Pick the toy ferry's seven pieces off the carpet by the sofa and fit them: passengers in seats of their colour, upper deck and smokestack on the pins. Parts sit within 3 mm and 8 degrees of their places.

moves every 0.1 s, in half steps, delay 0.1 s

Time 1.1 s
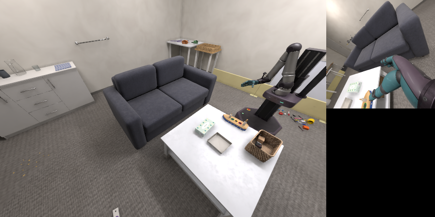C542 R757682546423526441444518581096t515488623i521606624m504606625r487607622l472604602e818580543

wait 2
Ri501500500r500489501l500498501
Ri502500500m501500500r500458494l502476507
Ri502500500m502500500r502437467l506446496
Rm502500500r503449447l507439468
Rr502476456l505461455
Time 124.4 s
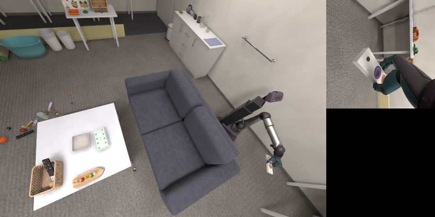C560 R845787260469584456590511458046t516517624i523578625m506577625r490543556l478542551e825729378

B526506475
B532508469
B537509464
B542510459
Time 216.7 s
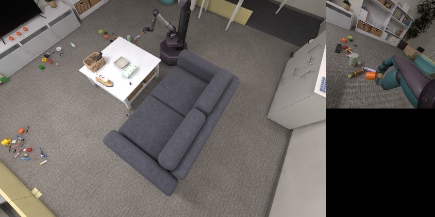C567 R420933809464592515446466577013t515534624i523559625m506564625r490543555l478542551e481814757

R471428405512454487500
R474430402514454490500
R477430400514452490500
R481432400514452490500
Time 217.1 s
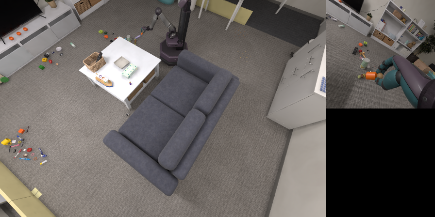C567 R416923795466593514428465560013t515534624i523559625m506564625r490543555l478542551e488807752

R483432400514454490500
R486432399514454490500
R490434398516454490500
R492434399515454492500
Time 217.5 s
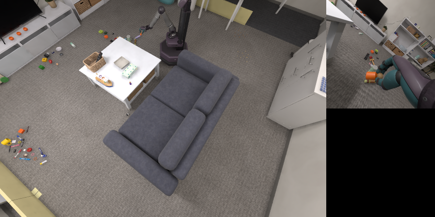C567 R413912778469594513413466536013t515534624i523559625m506564625r490543555l478542551e499800747

R496436398515454492500
R498436399515454492500
R502436400517454493500
R506436401517454493500
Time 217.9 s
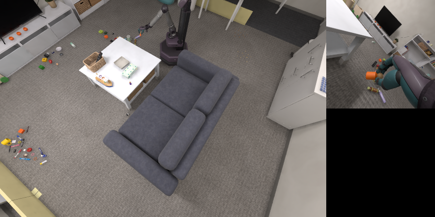C567 R413900759470594514405469505013t515534624i523559625m506564625r490543555l478542551e512793745

R509436404516454495500
R512438403516454495500t499509498
R514438404516454495500
R517438405516454495500
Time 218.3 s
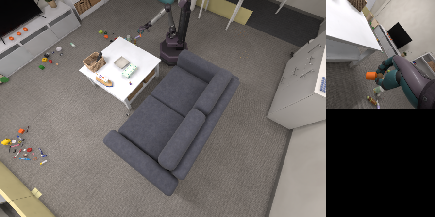C567 R414891745469594515406472481013t515533624i523559625m506564625r490543555l478542551e520791745

R521438406518454495500
R523438407518454497500t500511496i500498499m500493497
R526440405518454497500t500509497i500499499
R529440408518454497500
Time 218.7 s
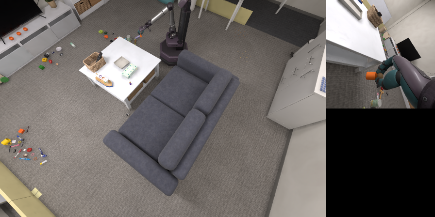C567 R418880728467593517415479451012t515534624i523559625m506564625r490543555l478542551e529789751

R531442409518454497500t500510497i500498499m500492497
R535442410519452500500m500493497
R537442411519452500500t500511496m500492497
R540442412519454500500t500509498i499499500m500493498
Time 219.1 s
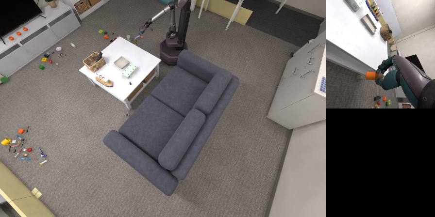C567 R422872715464591518429485431012t515534624i524559624m506564625r490543555l478542551e533788753

R542442415517454499500t500510497i499498500m500492497
R543442417517454499500t500509498i500499500m500493498
R546442420518454502500i500498499m499492497
R547442423518454502500
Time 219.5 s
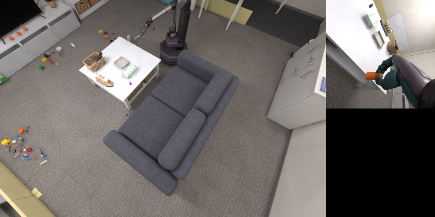C567 R429862701459589517450494414013t515534624i524559625m507564625r490543555l478542551e537788753

R551444424518454502500
R553444426518454504500
R555444427518456504500
R555446433518458504500
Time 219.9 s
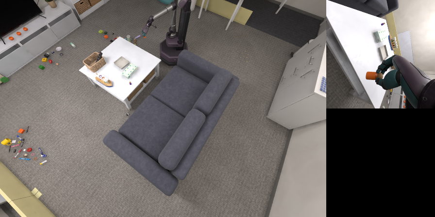C567 R437853688453587516474503403013t514534625i524559624m506564625r490543555l478542551e539788752

R546456447514466502500
R529472469510478503500
hold
hold
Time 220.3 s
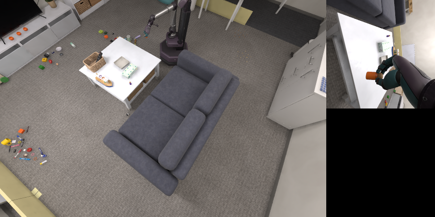C567 R443846680449585513492511401013t514534625i524559624m506564625r490543555l478542551e540788751

hold
R501500503498500499500
hold
hold
R500498500
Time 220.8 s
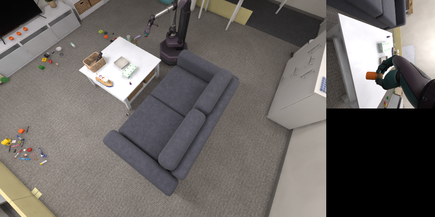C567 R444846679449585513492510401013t514534625i524559624m506564625r490543555l478542551e540788751

hold
hold
hold
R501498503 B496500505
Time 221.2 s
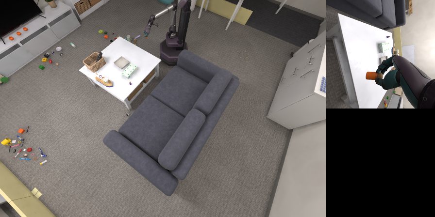C567 R444846679449585513492510401013t514534625i524559624m506564625r490543555l478542551e540788751

B488500513
Ri499499500 B479500524
B470500533
B461499543
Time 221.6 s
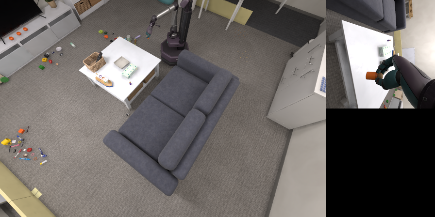C567 R453846674448585510497510401013t515534624i523559625m506564625r490543555l478542551e545788751

B454498551
B447497559
B441497566
B436497572
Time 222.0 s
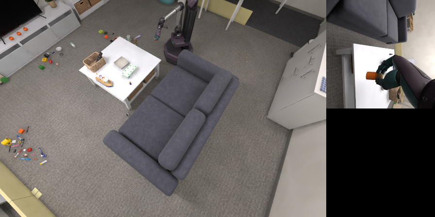C567 R485846662447585503512510401013t515534624i523559625m506564625r490543555l478542551e563788751

B432496577
B429495581
B426495583
B426495584
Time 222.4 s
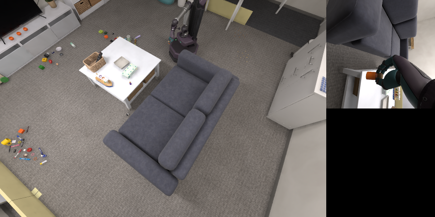C567 R535846653448585491533510406013t515534624i523559625m506564625r490543555l478542551e590788757

B426495584
B427495583
B429495580
B432496576
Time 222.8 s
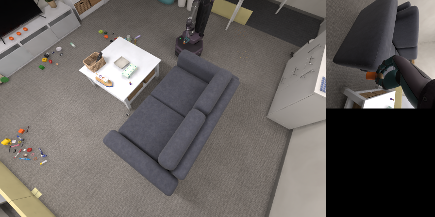C567 R589846655451585479555510417013t515534624i523559625m506564625r490543555l478542551e618788769

B437497571
B443497565
B449497558
B456498550
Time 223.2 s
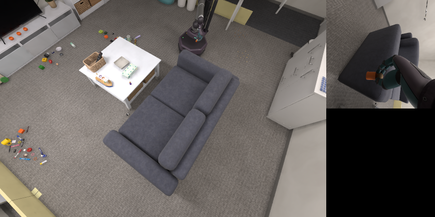C567 R632846667457585469570510429013t515534624i523559625m506564625r490543555l478542551e639788785

B463499541
B472500532
B480500522
B489500512
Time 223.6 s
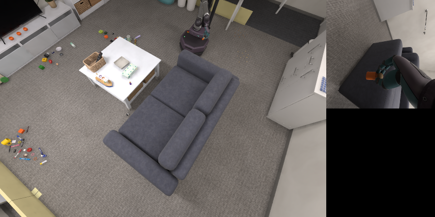C567 R656846678460585465578510438013t515534624i523559625m506564625r490543555l478542551e650788797

hold
hold
hold
hold
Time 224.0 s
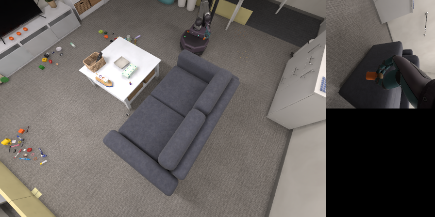C567 R658846679461585464578510439013t515534624i523559625m506564625r490543555l478542551e651788799

hold
B500501500
B501503500
B502507499
B503511499
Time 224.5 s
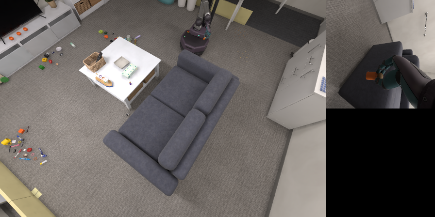C567 R659846678461585464578510439013t515534624i523559625m506564625r490543555l478542551e652788798

B504515498
B505519498
B506523498
B507526498
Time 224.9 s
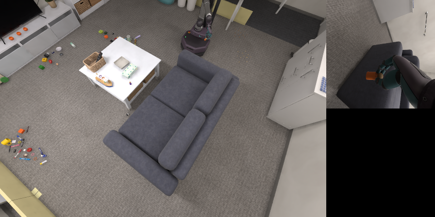C567 R662846673461585464578510438013t515534624i523559625m506564625r490543555l478542551e656788795

B509530497
B510533496
B510537496
B511540496
